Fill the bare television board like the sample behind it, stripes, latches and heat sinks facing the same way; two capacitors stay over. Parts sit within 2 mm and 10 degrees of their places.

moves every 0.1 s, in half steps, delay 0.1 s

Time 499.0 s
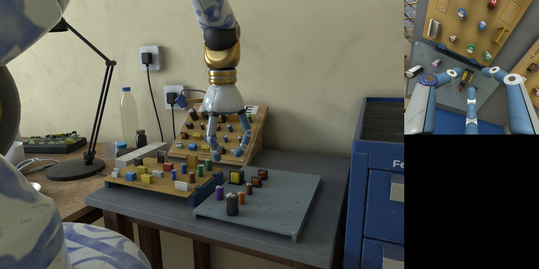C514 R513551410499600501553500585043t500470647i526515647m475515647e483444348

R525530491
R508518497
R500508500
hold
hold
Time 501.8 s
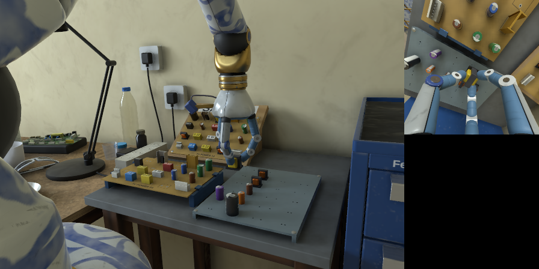C514 R515551410500600500549500587022t500480646i517510646m484510646e485445348

R407470562
R399484569
R403498567
R420512553
R442526539m507493496e485526529
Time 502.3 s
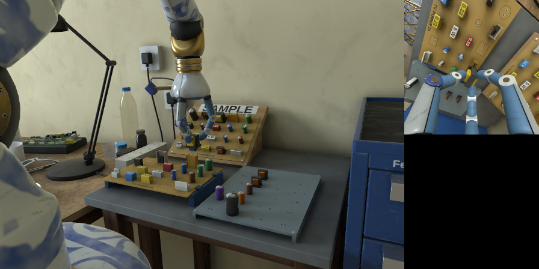C514 R491544426500600500549500587022t500480646i517510646m484510646e474447355

R468538521
R490542507
R498532501
R500520500
R500510500
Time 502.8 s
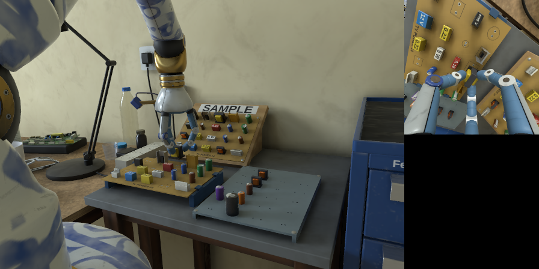C514 R483553432500600500549500587022t500480646i516510646m484510646e472453361

hold
hold
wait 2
Ri493493496m507493496
hold
hold
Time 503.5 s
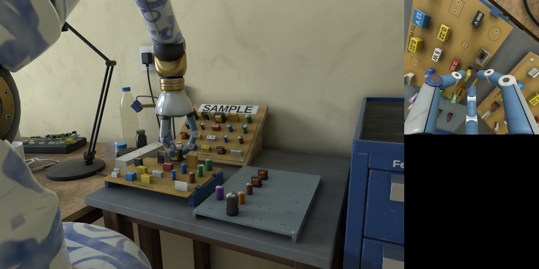C514 R483555432500600500549500587022t500480646i517510646m484510646e472453361

R500500500
R499506498
R499508498
R500508500
R500506500
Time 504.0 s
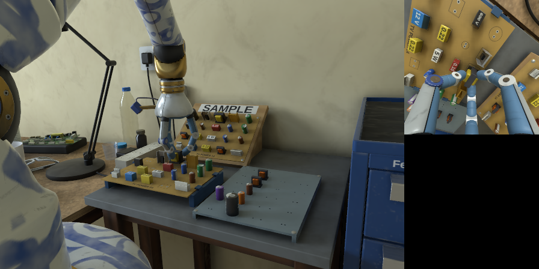C514 R482556432500600500549500587022t500480646i517509646m484509646e472454361

R500506500
R500506500
R500506500
R500504500
hold
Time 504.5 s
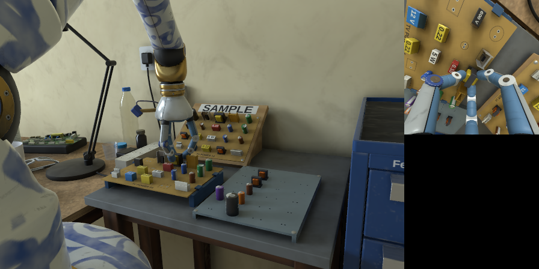C514 R482558432500600500549500587022t500480646i517509646m484509646e472455362

hold
Rt500507497i495495498m505494498
Rt500502499i498498499m502498499
Rt500499500i501500500m499500500
Rt500499500i501501500m499501500
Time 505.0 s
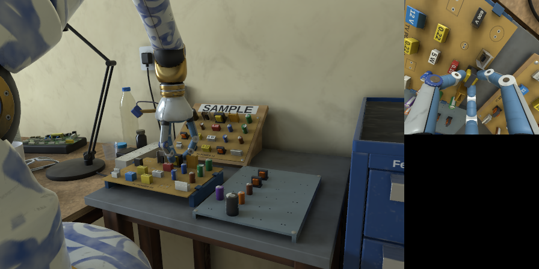C514 R482558432500600500549500587024t500479646i517510646m483510646e472455362

Rt500498500i502501500m498501500
Rt500498500i502501500
Rt500496500i504502500m496502500
hold
hold
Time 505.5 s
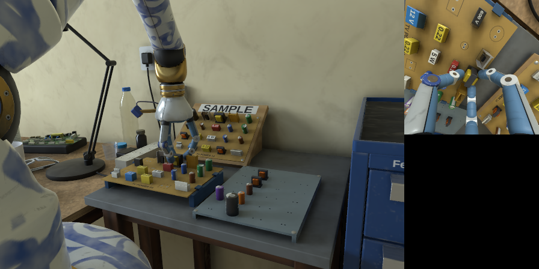C514 R482558432500600500549500587031t500475647i520512646m480512646e472455362

Rt500499500i502501500m498501500
Rt500499500
R500494500
R500486500
R502476499
R501468497
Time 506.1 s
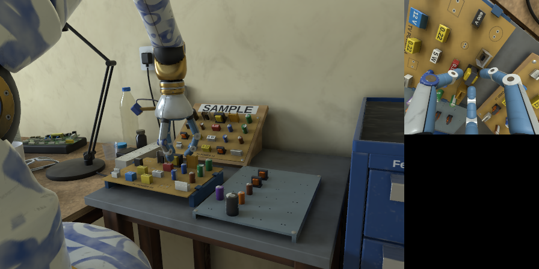C514 R482556432500600500549500587036t500473647i523513646m477513646e472454362

R503468493
R506478484
R520488461
R534496435
R544498414
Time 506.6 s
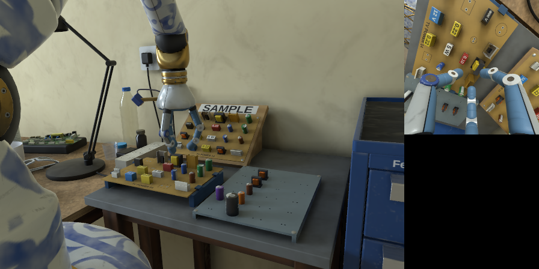C514 R486550425500600500549500587036t500473647i523513646m477513646e473448357

R549498403
R551498399
R550500398
R550500398
R549500400
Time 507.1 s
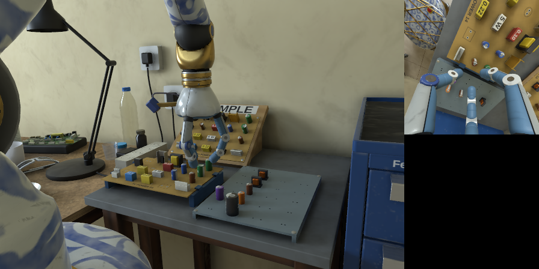C514 R499550398500600501549499587036t500473647i523513646m477513646e477436341

R549502403
R546506410
R534514432
R522522457
R510522479
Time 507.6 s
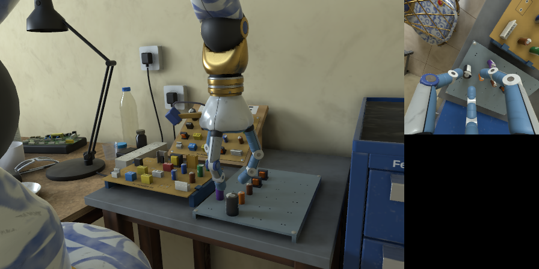C514 R510552375499600501549500587036t500473647i523513646m477513646e480430328

R504514492
R502506499
hold
hold
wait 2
R499512503t500505500i497498500m503498500
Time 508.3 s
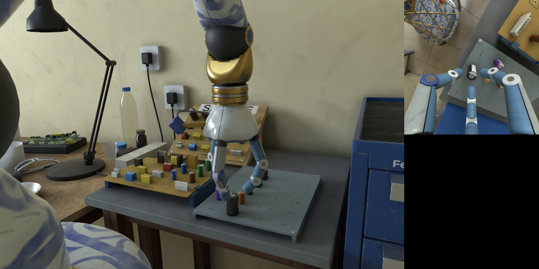C514 R511555373500600500549500587036t500473647i523513646m477513646e482431329

R499522503
R500520500t500505500m504498500
R499514498t500505500i497498500m504498500
R500508500t500505500i497498500
Rt500505500m504498500
